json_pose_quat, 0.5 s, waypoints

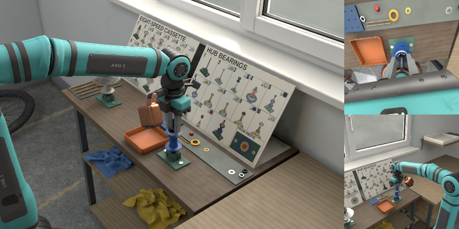R 562 -35 135, 0 0 -100, 16 -99 0, 27. Camera -57 -912 873, 48 69 -54, 82 -58 0
{"arm": {"position": [0.562, -0.035, 0.135], "rotation": [0.002, 0.997, 0.080, 0.000], "gripper": 0.027}}

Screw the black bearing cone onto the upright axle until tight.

{"arm": {"rotation": [0.002, 0.956, 0.293, -0.001], "gripper": 0.026}}
